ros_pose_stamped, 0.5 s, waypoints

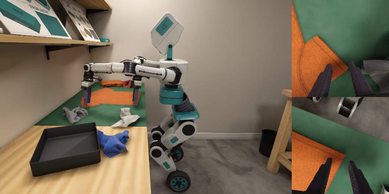R 327 178 34, 11 3 -99, -29 96 0, 41. L 664 263 37, 16 0 -99, 0 100 0, 40. Base. Camera 172 1336 443, 6 -95 -31, -100 -7 2
right_pose: {position: {x: 0.3270, y: 0.1777, z: 0.0336}, orientation: {x: -0.147, y: 0.988, z: 0.009, w: 0.055}}
right_gripper: {position: 0.0410}
left_pose: {position: {x: 0.6643, y: 0.2633, z: 0.0366}, orientation: {x: 0.001, y: 0.997, z: 0.000, w: 0.079}}
left_gripper: {position: 0.0400}
base: {forward: 0.0000, left: 0.0000, turn_left: 0.000}

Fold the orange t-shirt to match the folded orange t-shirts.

right_pose: {position: {x: 0.3287, y: 0.1774, z: 0.0186}, orientation: {x: -0.149, y: 0.987, z: 0.010, w: 0.058}}
left_pose: {position: {x: 0.6720, y: 0.2676, z: 0.0152}, orientation: {x: 0.001, y: 0.997, z: 0.001, w: 0.080}}
base: {forward: 0.0000, left: -0.0001, turn_left: 0.000}
